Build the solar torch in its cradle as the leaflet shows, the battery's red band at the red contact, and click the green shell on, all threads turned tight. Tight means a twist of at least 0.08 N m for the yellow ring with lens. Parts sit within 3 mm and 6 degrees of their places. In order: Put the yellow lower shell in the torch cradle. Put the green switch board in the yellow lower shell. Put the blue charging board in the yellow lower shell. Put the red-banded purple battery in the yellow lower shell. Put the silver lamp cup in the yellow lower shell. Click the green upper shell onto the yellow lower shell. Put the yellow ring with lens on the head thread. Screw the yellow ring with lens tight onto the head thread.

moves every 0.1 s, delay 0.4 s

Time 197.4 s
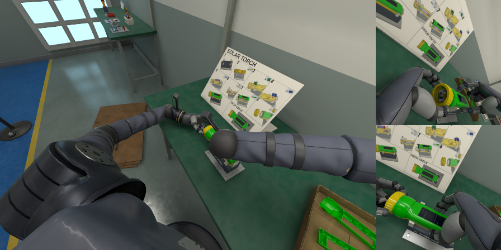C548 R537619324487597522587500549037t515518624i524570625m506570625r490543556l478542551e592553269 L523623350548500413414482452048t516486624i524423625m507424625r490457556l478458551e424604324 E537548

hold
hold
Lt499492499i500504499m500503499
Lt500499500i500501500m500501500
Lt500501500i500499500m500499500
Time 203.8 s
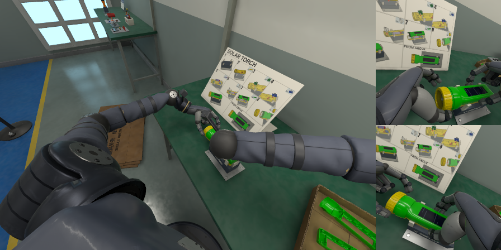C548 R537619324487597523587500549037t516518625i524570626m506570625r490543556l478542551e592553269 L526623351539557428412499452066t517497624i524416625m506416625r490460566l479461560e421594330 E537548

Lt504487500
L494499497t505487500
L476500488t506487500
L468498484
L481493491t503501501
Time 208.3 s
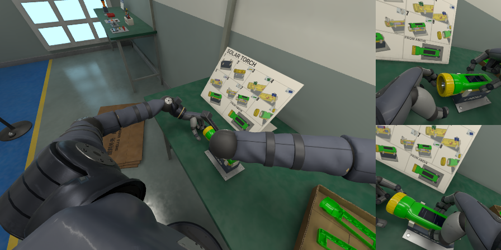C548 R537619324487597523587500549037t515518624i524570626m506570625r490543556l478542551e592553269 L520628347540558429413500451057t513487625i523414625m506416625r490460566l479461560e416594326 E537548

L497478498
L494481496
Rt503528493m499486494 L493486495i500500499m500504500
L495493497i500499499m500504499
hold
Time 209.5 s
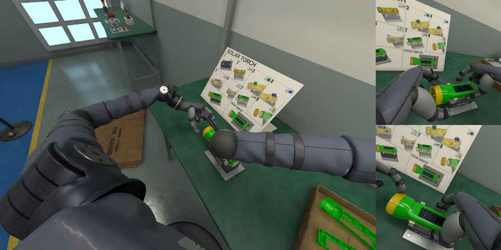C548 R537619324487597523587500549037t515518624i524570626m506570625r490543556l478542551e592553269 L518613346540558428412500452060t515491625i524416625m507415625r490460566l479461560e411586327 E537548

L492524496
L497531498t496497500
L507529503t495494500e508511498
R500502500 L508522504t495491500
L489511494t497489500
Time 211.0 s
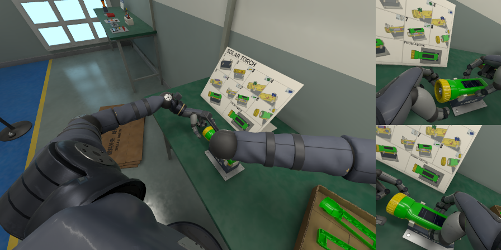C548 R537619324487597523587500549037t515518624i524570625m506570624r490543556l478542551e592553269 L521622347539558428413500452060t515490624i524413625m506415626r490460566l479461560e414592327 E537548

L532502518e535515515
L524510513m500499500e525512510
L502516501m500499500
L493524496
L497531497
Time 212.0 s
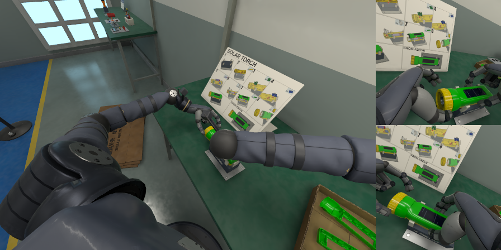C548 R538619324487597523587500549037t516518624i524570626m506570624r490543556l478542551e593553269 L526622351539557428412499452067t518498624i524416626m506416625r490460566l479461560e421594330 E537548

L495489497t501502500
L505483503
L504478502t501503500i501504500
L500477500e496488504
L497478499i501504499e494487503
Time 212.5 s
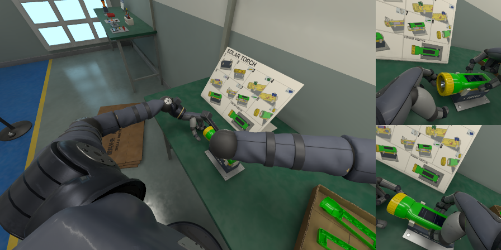C548 R537619324487597523587500549037t516518624i524570625m506570624r490543556l478542551e592553269 L520628347540558429413500451058t513487624i523413626m506416625r490460566l479461560e415594325 E537548

L495480497i500502500m500503500e492487501
L493483495i500499500
L494491496m500504500
L498498499
hold
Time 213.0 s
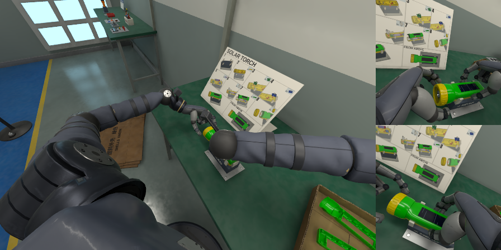C548 R537619324487597523587500549037t515518624i524570625m506570624r490543556l478542551e592553269 L520617347539558429413500452061t515490624i524416625m506413625r490460566l479461560e413589327 E537548

Lm500503500
hold
hold
L507502504498500504500
L514504507495500508500
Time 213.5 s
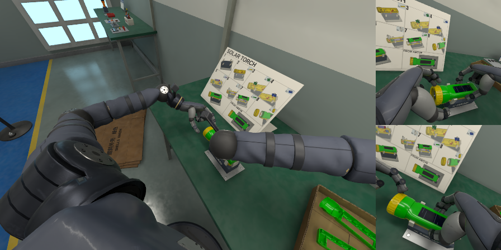C548 R537620324487597523587500549037t516518624i524570625m506570624r490543556l478542551e592553269 L519613346540558429413500452060t515491624i524416625m506415625r490460566l479461560e411586327 E537548

L515508508493500512500
Rt502528493i498487497m500487496 L512512507493500514500m500499500
L507517504492500515500m500498500
L503519502492500515500
L501513501495500510500
L500504501498500504500
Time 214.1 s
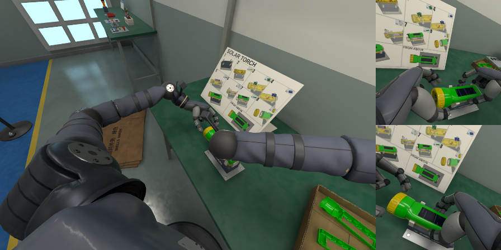C548 R537620324487597523587500549037t516518624i524570625m506570624r490543556l478542551e592553269 L523615348533557425413488452059t515491624i524416625m506418625r490460566l479461560e418588331 E537548

hold
L500500500
Lt500495500i500504500m500504500
Li500505500m500505500
Lt500499500i500505500m500505500
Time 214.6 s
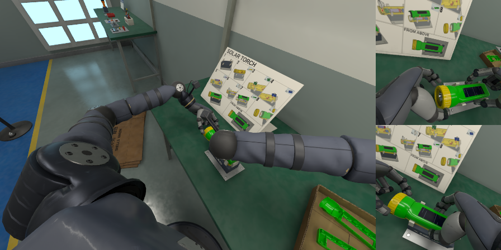C548 R537620324487597523587500549037t516518624i524570626m507570625r490543556l478542551e592553269 L524621349522554419418465455060t515491624i524416625m506416625r490460566l479461560e425590335 E537548

Li500505500m500505500
Lt500501500i500505500m500505500
Li500505500m500505500
Li500505500m500501500
Lt500499500i499500500m500501500
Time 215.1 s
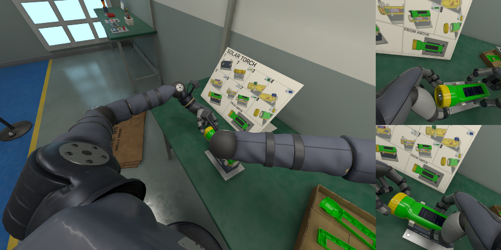C548 R537620324487597523587500549037t516518624i524570626m507570625r490543556l478542551e592553269 L524621349522554419418466455053t515489624i524421625m506421625r490460566l479461560e425589335 E537548

Lt500493500i499501500m500503499r500500499
Lt500488499i499504499m500505498r500500497l500500497
Lt501485499i500506499m500507498
Li500506499r500500497
Li500507499m500508498r500500497l501499498
Lt500486499l501499498
Lr500500497l501499498
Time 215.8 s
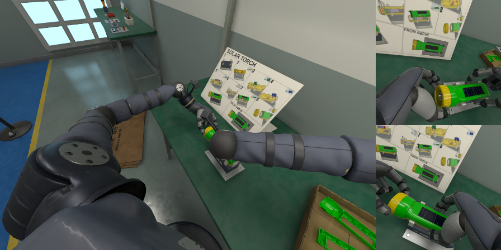C548 R537620324487597523587500549037t516518624i524570626m507570625r490543556l478542551e592553269 L524621349522554419418466455048t515488624i523425625m506425625r490460564l479460558e425589335 E537548

L500500500501500499500l500500498
L500500499505500492500r500499497l500500498
L499499499509500484500
L498499499510500481500r500499498l500499498
L498500499511500480500
L498500499511500480500
L498500499511499480500r499499499
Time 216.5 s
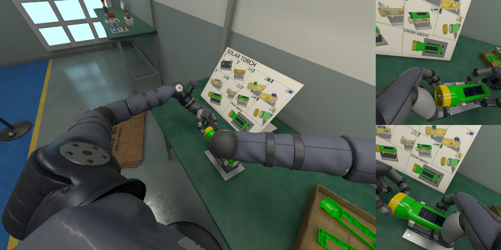C548 R537620324487597523587500549037t516518624i524570626m507570625r490543556l478542551e592553269 L524621349525555420416471454048t515488625i524426625m506425625r490460559l479459553e424590334 E537548

L498501499511499480500
L498501499511500480500
L499502498511500480500t496485498r500499499l500500499e500524480
L500503498510500481500
L501504499506500487500t492486498r500499499
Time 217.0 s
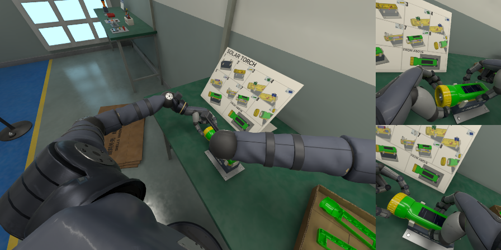C548 R537620324487597523587500549037t516518624i524570626m507570625r490543556l478542551e592553269 L524621349545557432413511452048t517488625i524426625m506425625r490459557l478459552e416595326 E537548

Lt489487498
hold
hold
R501500501500500500500 L501501501500500500500
Lt490487498
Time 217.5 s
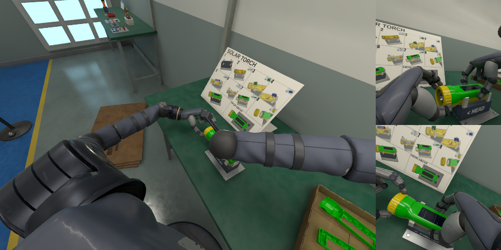C548 R537619324488597523587500549037t516518624i524570626m507570625r490543556l478542551e592553269 L523620349563551441422546457045t522486624i524427625m506425625r490457556l478458551e416606317 E537548

hold
hold
L501500500500500500500
hold
L501501501
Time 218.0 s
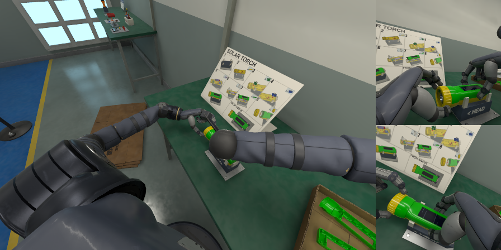C548 R537619324488597523587500549037t516518624i524570626m507570625r490543556l478542551e592553269 L523620349563551441423546457046t518488624i524427625m506425625r490457556l478458551e415606316 E537548

hold
Rt501520496i499491498m499491497 Lt494490499i500503499m501505499
Rt500506499i500497499m500497499 Lt498497500i500501500m500501500
Rt500499500i500501500m500501500 Lt500501500i500499500m500499500
R500500500t500498500i500503500m500502500 Lt500502500i500498500m500498500
Rt500498500i500504500m500504500 Lt499503500i500497500m500497500
Rt500497500i500505500m500505500 Lt499504500i500495500m500495500
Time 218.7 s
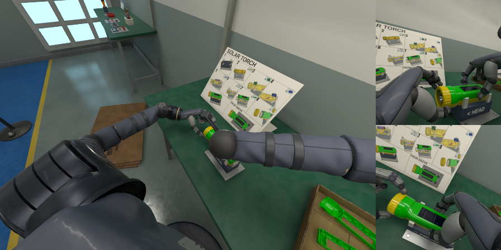C548 R537619324488597523587499549038t516517625i524570626m506570625r490543556l478542551e592553269 L523620349563551441423546456047t517488624i524427625m506425625r490457556l478458551e415606316 E537548

Rt500491500i500512500m500511501r500499502l500499501 Lt498510500i500486500m500488500r500501502l500501501
Rt499494500m500510501r500498506l501498505 Lt498506500r500502506l501502505
Rt499498500r500498505l500498504 Lt499501500r500501504l500501504
Ri500502500r500497504l501498506 Lr500501506l501501506
R500499500r500498503 L499499500r500501505
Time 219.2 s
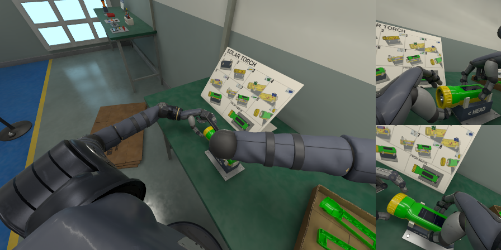C548 R537619324488597523587500549047t516513625i524576626m507575625r490543556l478542551e592553269 L523620349563551441423546457057t517493624i524422625m506420625r490457556l478458551e415606316 E537548

R500493500r500499503l501500504 L495497504r500501505l501501504
R500486500l500500502 L490493509501501500500r500500502
R500481499r500500502 L486487514r500500501
R499476499r500501501 L484481517500500500500
R500470500r500501501e503483497 L482474519
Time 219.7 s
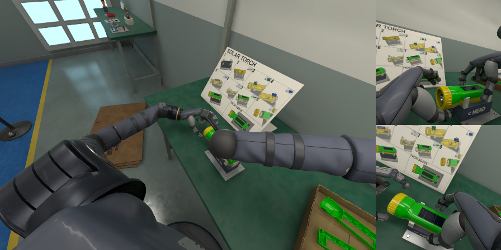C548 R537619324487597523587500549060t515509625i524585626m507584626r490539563l479539558e592553269 L522620349563551441423546457070t516496624i524411625m506411625r490460564l479461558e415606316 E537548

R500466500r500501501e503478496 L483473518
R500463500 L490482511
R500467500
R500480500
hold
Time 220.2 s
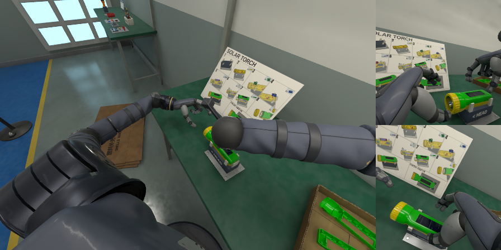C548 R537606324487596523587500549060t515509625i524585626m507584626r490540565l478539559e593548268 L514610358563551441423547457070t516496624i524411625m506411625r490460566l479461560e413601319 E537548

hold
hold
L500500500
hold
hold
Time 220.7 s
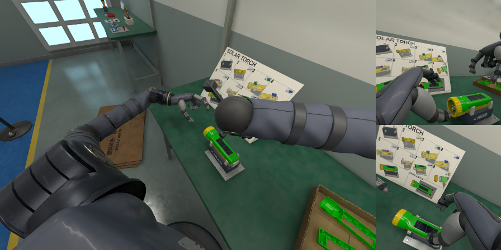C548 R537595324487597523587500549060t515509625i524585626m507584626r490540566l478539559e593540267 L513607360563551441422547457070t516496624i524411625m506411625r490460566l479461560e412599320 E537548

hold
hold
hold
hold
hold
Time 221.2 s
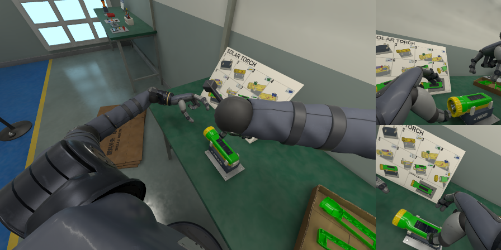C548 R537595324487597523587500549060t515509625i524585626m507584626r490540566l478539559e593540267 L513607360563551441422547457070t516496624i524411625m506411625r490460566l479461560e412599320 E537548

hold
hold
hold
hold
hold
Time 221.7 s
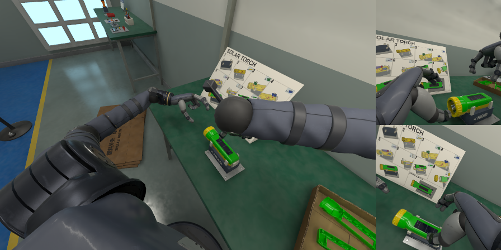C548 R537595324487597523587500549060t515509625i524585626m507584626r490540566l478539559e593540267 L513607360563551441422547457070t516496624i524411625m506411625r490460566l479461560e412599320 E537548

done
